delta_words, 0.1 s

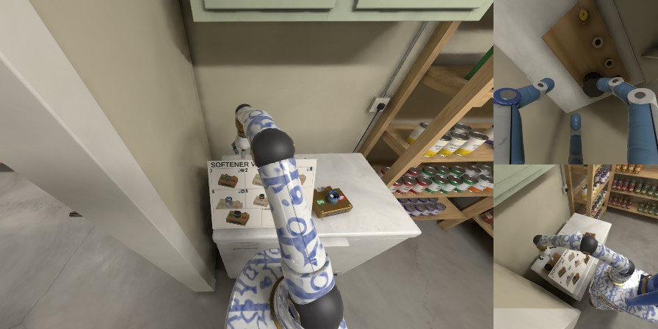R -14 567 619, -2 99 13, -90 4 -44, 70, tips 0 -43 146, 37 21 146, -37 21 146. Base. Camera 703, 0 71 70, 100 0 0

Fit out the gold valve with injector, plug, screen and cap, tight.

R left 41 down 19 near 6 tipnear 8 ccw 1 tipright 2t500500500i500500500m500500500 B500500500
